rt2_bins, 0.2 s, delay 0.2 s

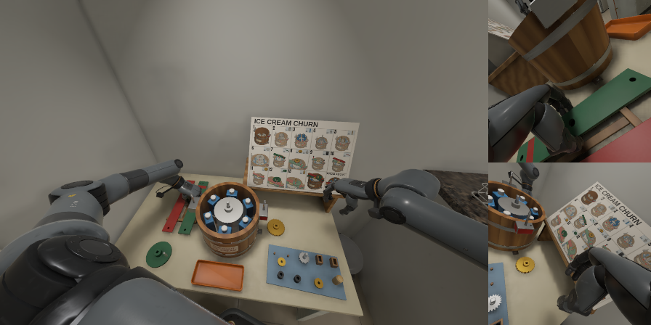R 540 -131 264, 1 0 -100, 63 78 0, 41, tips 17 18 124, 26 75 125, 6 75 125, -13 40 67. L 470 453 22, 0 -1 -100, -30 95 -1, 48, tips 17 -13 124, 26 -78 125, 6 -78 124, -13 -40 64. Base. Camera 127 33 745, 68 29 -67, 39 -92 0

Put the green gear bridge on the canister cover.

0 128 128 128 128 128 128 147 128 128 128 128 128 128 128 128 128 128 128 128 128 128 158 128 128 120 166 128 128 128 128 128 128 128 128 128 128 128 127 128 128 128
